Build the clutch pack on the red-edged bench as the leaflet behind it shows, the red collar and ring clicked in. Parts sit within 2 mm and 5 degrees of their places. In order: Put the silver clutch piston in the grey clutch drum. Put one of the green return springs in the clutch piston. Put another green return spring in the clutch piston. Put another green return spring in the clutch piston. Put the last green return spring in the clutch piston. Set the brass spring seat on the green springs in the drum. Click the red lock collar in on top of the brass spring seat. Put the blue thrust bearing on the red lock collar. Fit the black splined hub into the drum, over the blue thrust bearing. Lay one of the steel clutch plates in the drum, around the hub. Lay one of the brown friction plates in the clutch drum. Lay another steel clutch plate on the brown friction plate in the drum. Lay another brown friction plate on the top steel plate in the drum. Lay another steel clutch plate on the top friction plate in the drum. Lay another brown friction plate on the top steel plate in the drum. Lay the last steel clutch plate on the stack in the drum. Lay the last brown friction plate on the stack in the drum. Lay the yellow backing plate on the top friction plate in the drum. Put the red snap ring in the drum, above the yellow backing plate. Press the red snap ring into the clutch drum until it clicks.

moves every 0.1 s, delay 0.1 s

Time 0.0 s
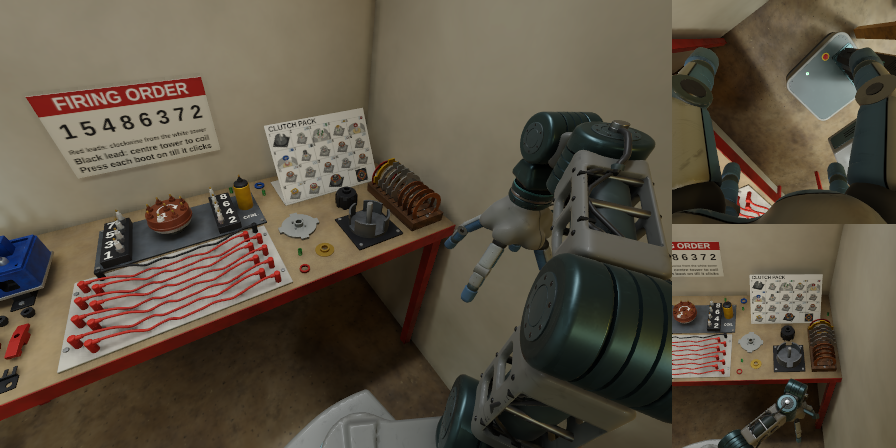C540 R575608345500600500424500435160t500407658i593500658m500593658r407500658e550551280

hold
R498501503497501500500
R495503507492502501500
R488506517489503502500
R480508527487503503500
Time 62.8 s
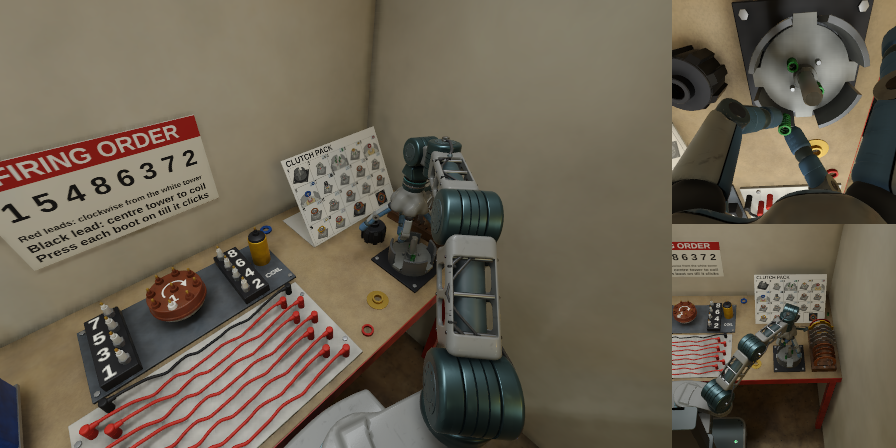C540 R550649414493600494488493401011t500484657i616500644m500514657r384500644e553578347

R506524499e508530500
R499514501e503518501
R499505500e500505499
hold
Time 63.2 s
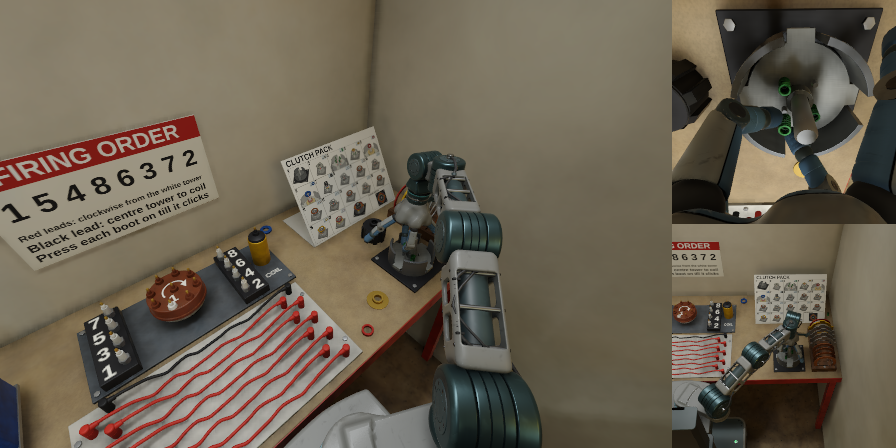C540 R553657413494600494491493401011t500484657i616500644m500514657r384500644e557590347

hold
R500502501502499501500
R500506500503499501500
R500508499
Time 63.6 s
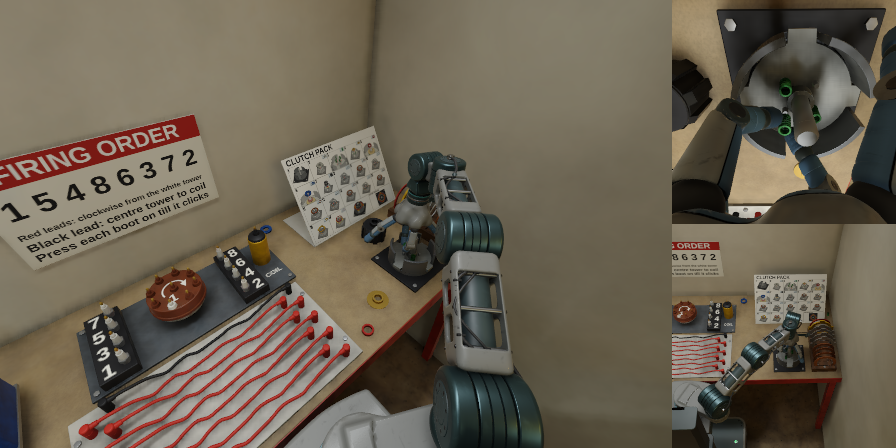C540 R553658413493600495492495400011t500484657i616500644m500514657r384500644e557590346

R500509500501500501500
R500510501
R501510500
R500506499
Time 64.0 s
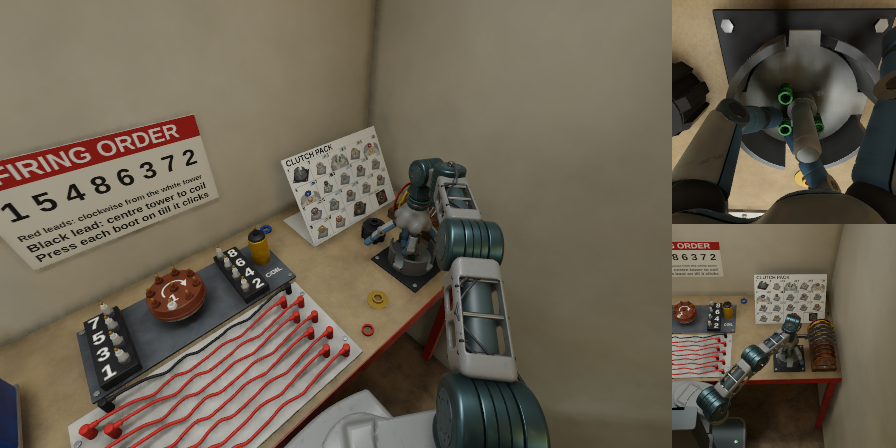C540 R553662413492600496492496400011t500484657i616500644m500514657r384500644e558593345

Rt500501500
hold
hold
Rm500499500
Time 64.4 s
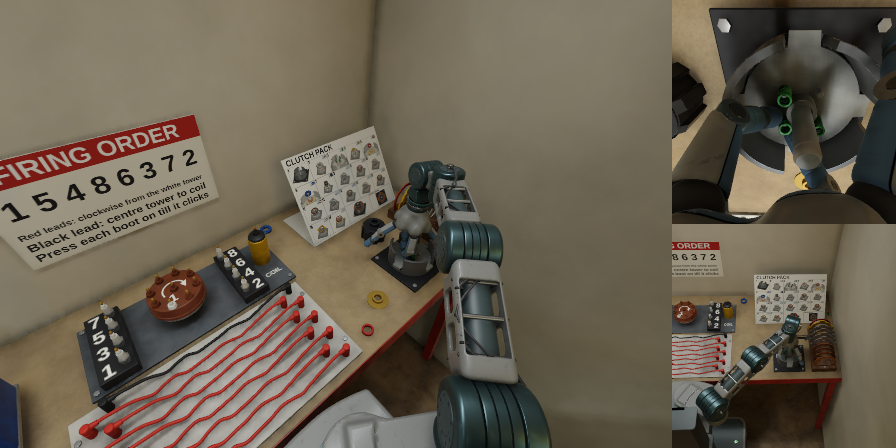C540 R553663413492600497492496400011t500484657i616500644m500514657r384500644e558594345

Rt500500499m500501500
Rt500498500m500502500
Rt500497500m500503500
hold
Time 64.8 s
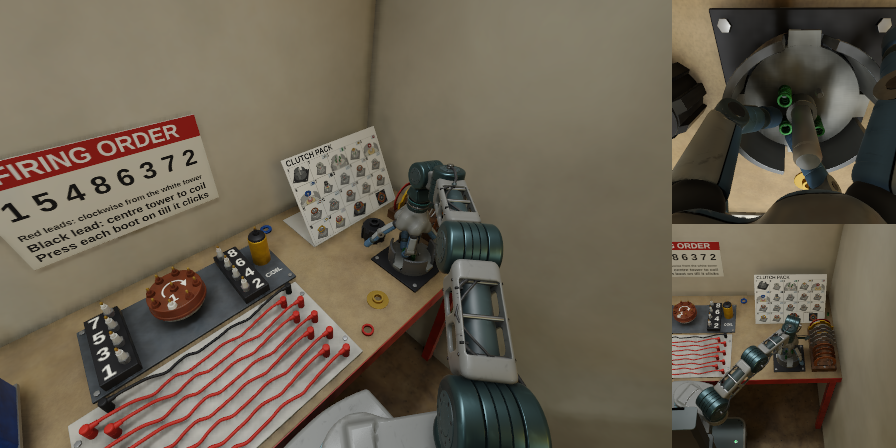C540 R553663413492600497492496400013t500483657i616500644m500516657r384500644e558594345

Rt500499500
R500493500
R500481500
R499467501500501500500t500498500i503500498m500502500r497500498
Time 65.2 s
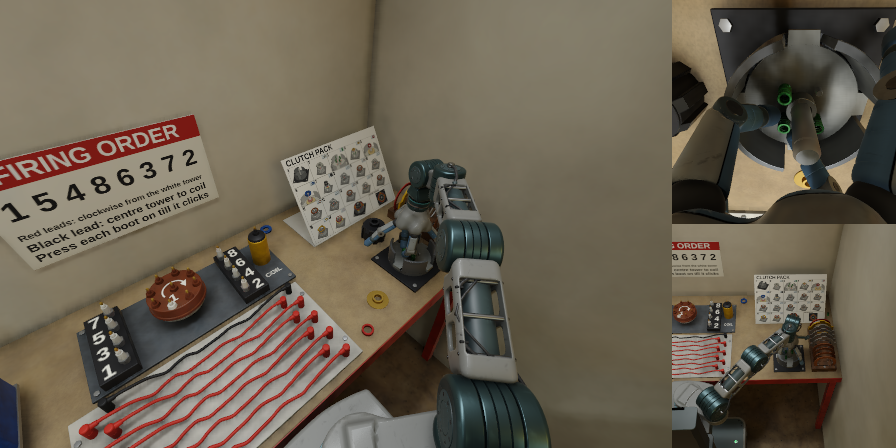C540 R553661413492600497492496400017t500482657i616500644m500518657r384500644e558594345

R496456501501502501500i505500496m500503500r495500496
R486456502502505503500t500498500i506500495r494500495
R472463504504509506500i505500496r495500496
R459474507505513509500i504500497r496500497
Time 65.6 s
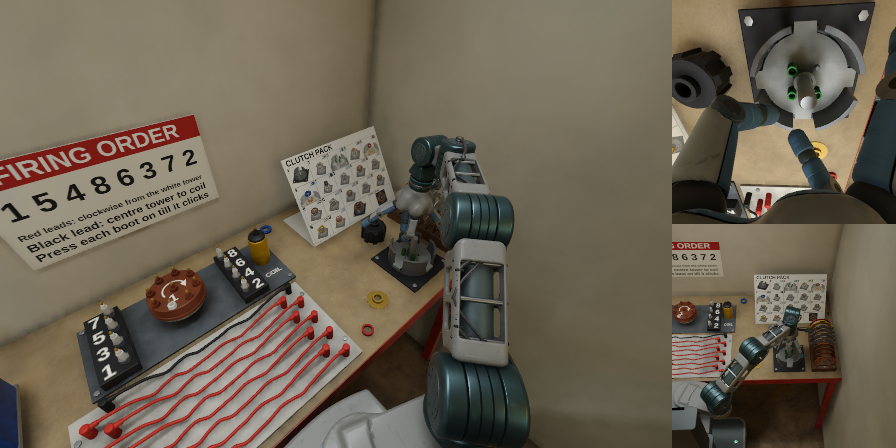C540 R549644414489599500486499401021t500480657i621500641m500520657r380500641e557579345

R452483509506514510500
R449490510506514510500
R448494509506514510500
R448496509506514510500
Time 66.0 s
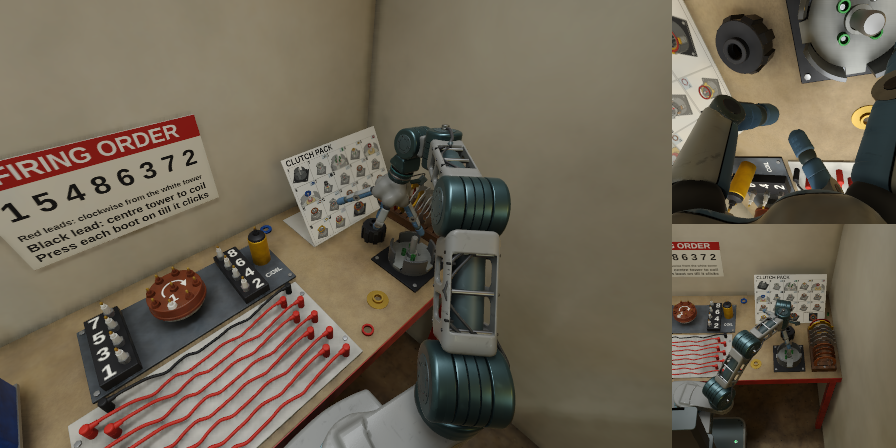C540 R529637419477597512466504406022t500480657i624500638m500520657r376500638e550569342

R448497510507514509500
R448499510507515509500
R447500510507515510500
R448501510507514510500
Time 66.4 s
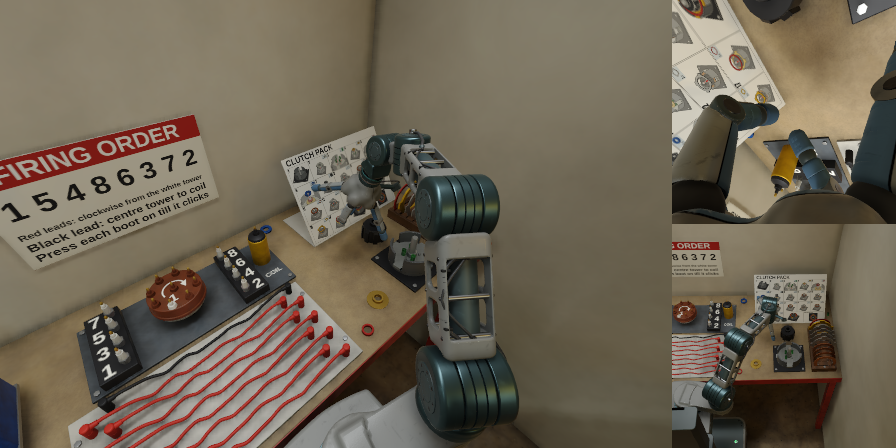C540 R506636424468591527446506416022t500480657i624500638m500520657r376500638e543566338

R448502510507514509500
R447502509507514509500e479502495
R447503509507514509500
R448504510507514510500
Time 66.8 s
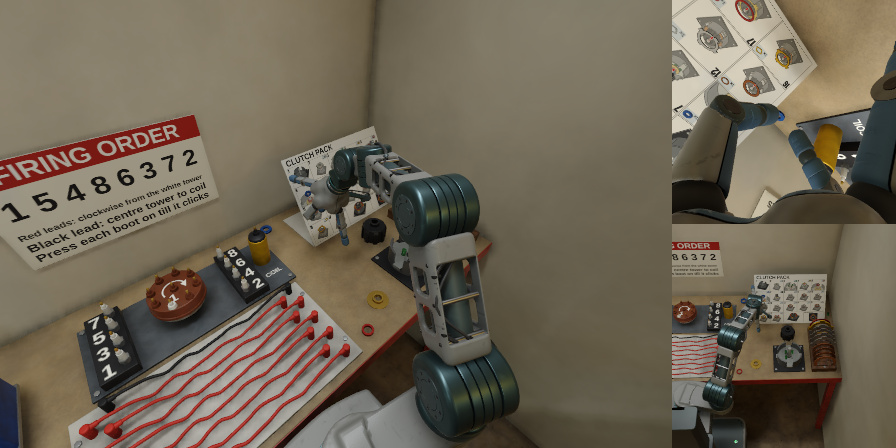C540 R484637429464583542429505430022t500479657i624500638m500520657r376500638e535566336

R447506510507514509500
R447507510507514509500
R449507509507514509500
R456507508506512507500
